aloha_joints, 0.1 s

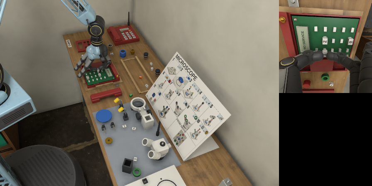R joints -38 48 -41 119 55 39 161, 605 57 48, -6 3 -100, -92 39 6, 6, tips 0 -17 158, 30 111 168, 0 12 160, -30 116 164. Torso joints 492. Base. Camera 21 -802 933, 51 46 -72, 70 -71 5
[-0.664, 0.830, -0.717, 2.072, 0.959, 0.686, 2.813, 0.04, 0.000, -0.017, 0.158, 0.030, 0.111, 0.168, 0.000, 0.012, 0.160, -0.030, 0.116, 0.164, 0.492, 0.000, 0.000, 0.000]

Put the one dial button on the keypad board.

[-0.657, 0.834, -0.710, 2.074, 0.966, 0.680, 2.804, 0.00, 0.000, -0.014, 0.157, 0.030, 0.116, 0.163, 0.000, 0.008, 0.158, -0.030, 0.114, 0.166, 0.492, 0.000, 0.000, 0.000]
